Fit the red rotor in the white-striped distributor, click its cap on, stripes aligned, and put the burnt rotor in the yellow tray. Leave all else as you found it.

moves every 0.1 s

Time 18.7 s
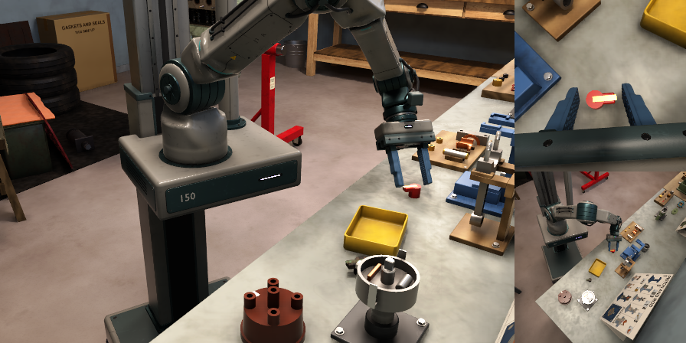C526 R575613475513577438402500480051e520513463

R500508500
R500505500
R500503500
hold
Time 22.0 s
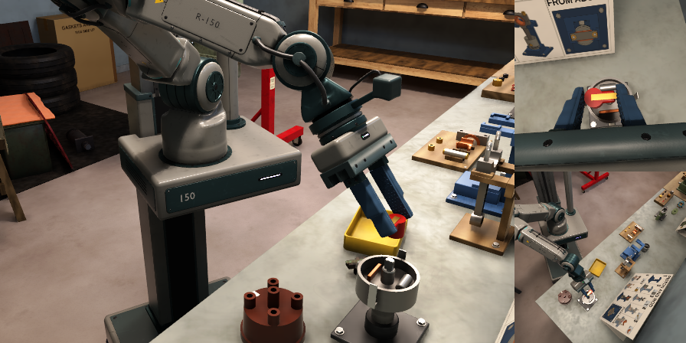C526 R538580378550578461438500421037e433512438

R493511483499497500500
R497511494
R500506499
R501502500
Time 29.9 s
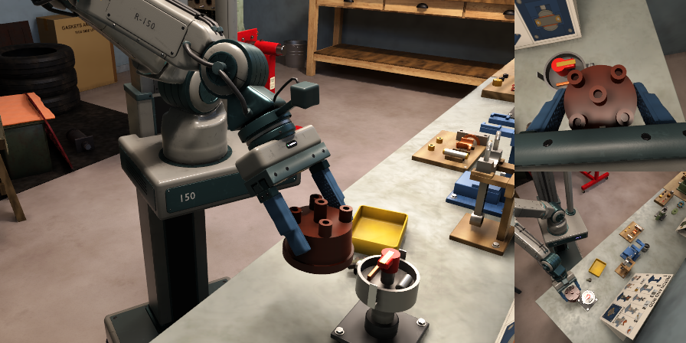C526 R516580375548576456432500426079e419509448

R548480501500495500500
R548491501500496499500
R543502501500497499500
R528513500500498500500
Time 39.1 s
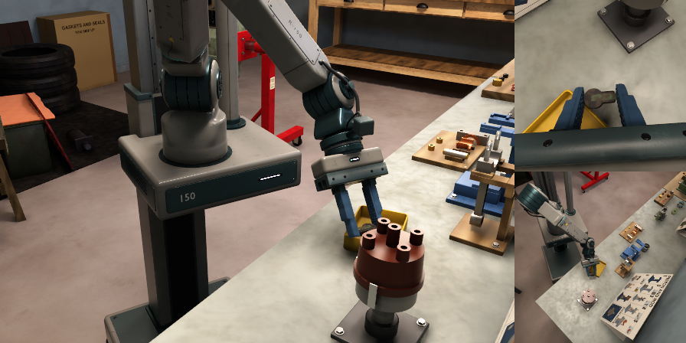C526 R540605418526579445410500457037e465495451

R514492529500481500500e495490513
R514494529500481500500e496492510
R513497528500483500500e498496506
R512501526501486500500
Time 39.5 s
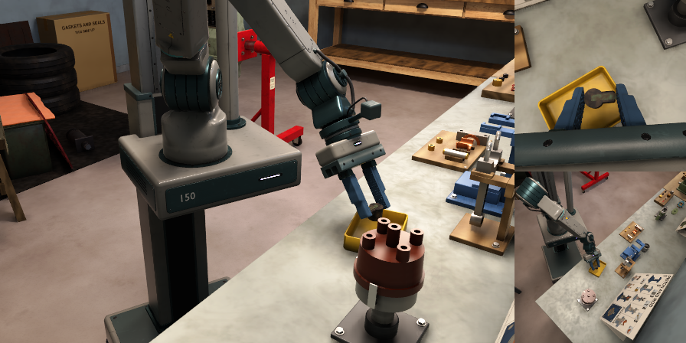C526 R546603430540579453424500435037e464491455

R509505520501490499500
R506508513500494499500
R503505506500497500500
hold
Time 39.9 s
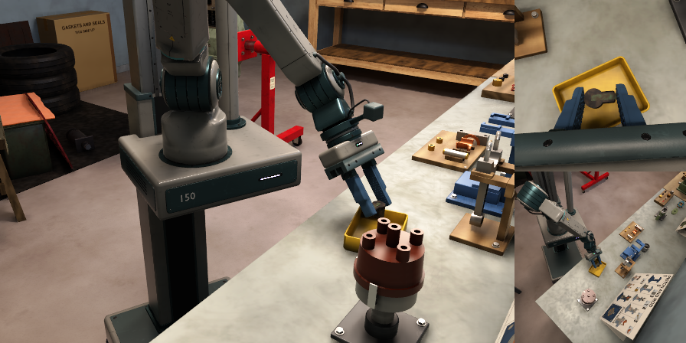C526 R548605435544579457430500429037e464493453

hold
hold
hold
hold
R502509499
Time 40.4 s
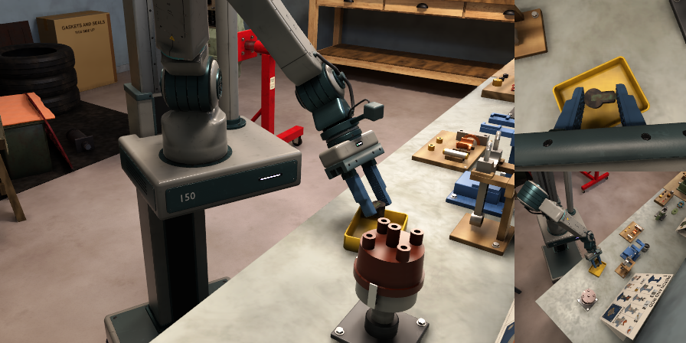C526 R548605435544579457430500429037e464493453

R503518499
R503520499
R502517500
R501512501
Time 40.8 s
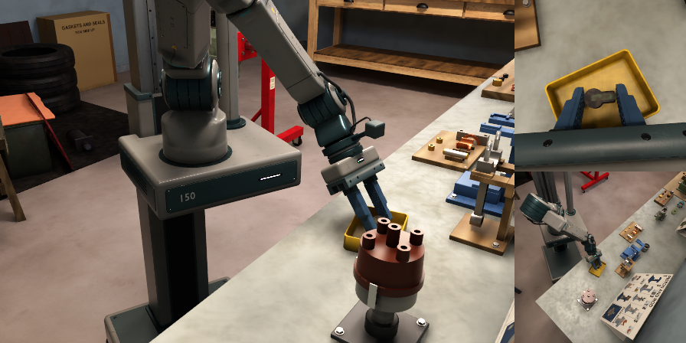C526 R549612435543579457429500429037e468500444

R500509500
R499505500
R500503500
hold
R500501500
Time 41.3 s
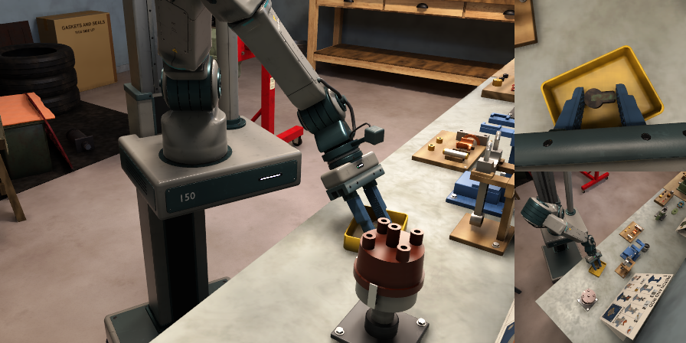C526 R549615435544579457429500429037e469503442

hold
hold
R500501500500501500513
hold
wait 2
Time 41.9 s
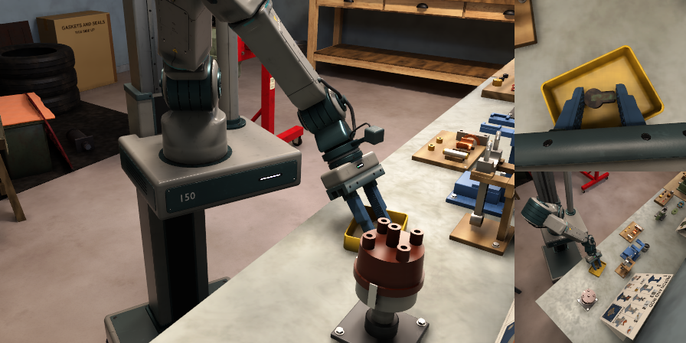C526 R549615435543579456429500430038e469503442

hold
hold
R500495500
R499486500
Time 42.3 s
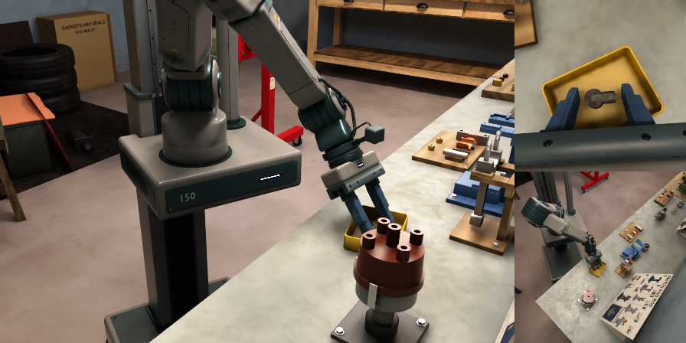C526 R549614435543579456429500430050e469503442

R497474502
R495463505e485465542
R492461508
R488468511
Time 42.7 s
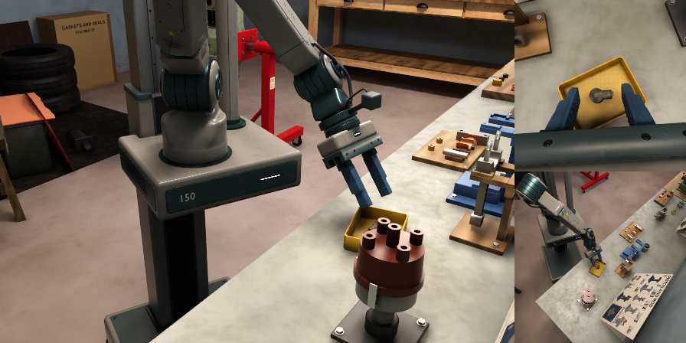C526 R546599437543579456429500430050e463489459

R488477512500500500525
R491485509
R494493506
hold
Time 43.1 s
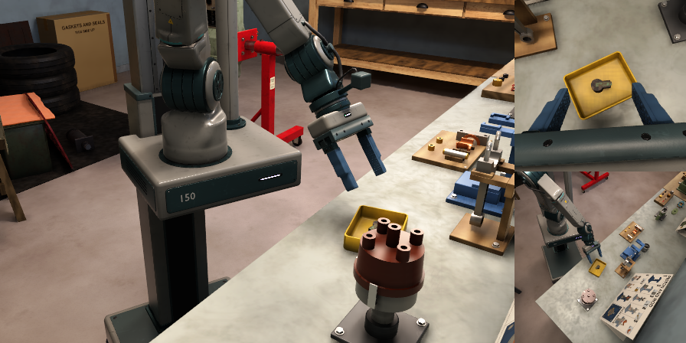C526 R543594441543579456429500430075e461481474

hold
hold
hold
hold
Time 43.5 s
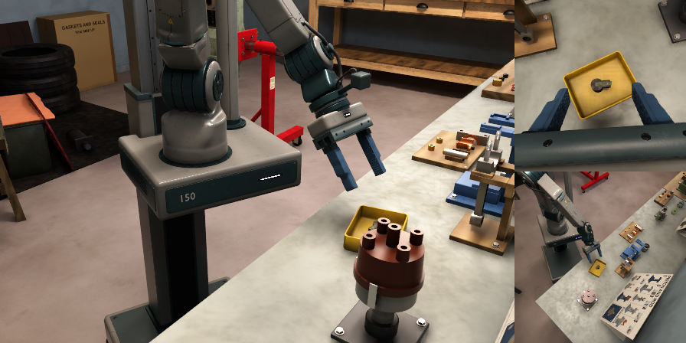C526 R543594441543579456429500430075e461481475

hold
hold
hold
hold
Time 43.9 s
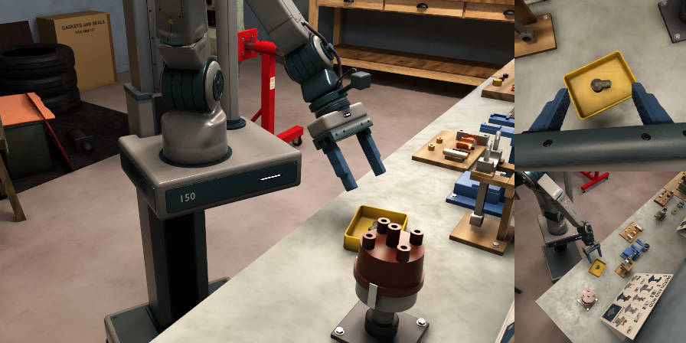C526 R543594441543579456429500430075e461481475

done
